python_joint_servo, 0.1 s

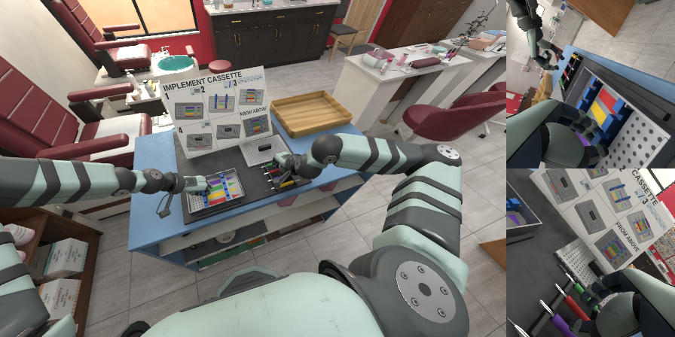R joints 88 61 94 133 73 38 -29, 458 -210 74, 10 1 -99, 99 8 11, 22, tips 12 22 104, 20 57 106, 5 57 105, -8 34 55. L joints 125 24 20 113 -11 -8 -96, 461 80 34, 18 -4 -98, -8 100 -6, 7, tips 12 -30 104, 20 -50 105, 6 -50 105, -8 -36 47. Torso joints 750. Base. Camera 125 -20 594, 57 -16 -81, -26 -96 0
right.servo_j([1.544, 1.059, 1.632, 2.327, 1.273, 0.672, -0.499])
right.gripper.move(0.022)
right.move_thumb(0.012, 0.022, 0.104)
right.move_index(0.020, 0.057, 0.106)
right.move_middle(0.005, 0.057, 0.105)
right.move_ring(-0.008, 0.034, 0.055)
left.servo_j([2.177, 0.413, 0.355, 1.966, -0.194, -0.134, -1.674])
left.gripper.move(0.007)
left.move_thumb(0.012, -0.030, 0.104)
left.move_index(0.020, -0.050, 0.105)
left.move_middle(0.006, -0.050, 0.105)
left.move_ring(-0.008, -0.036, 0.047)
torso.move(0.750)
base.move(0.000, 0.000, 0.000)

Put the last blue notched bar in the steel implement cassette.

right.servo_j([1.527, 1.072, 1.622, 2.331, 1.254, 0.693, -0.508])
right.gripper.move(0.020)
right.move_thumb(0.012, 0.024, 0.104)
right.move_index(0.020, 0.054, 0.105)
right.move_middle(0.005, 0.055, 0.105)
right.move_ring(-0.008, 0.034, 0.056)
left.servo_j([2.175, 0.413, 0.355, 1.965, -0.193, -0.134, -1.674])
left.gripper.move(0.000)
left.move_thumb(0.012, -0.036, 0.103)
left.move_index(0.020, -0.047, 0.104)
left.move_middle(0.006, -0.047, 0.104)
left.move_ring(-0.008, -0.035, 0.047)
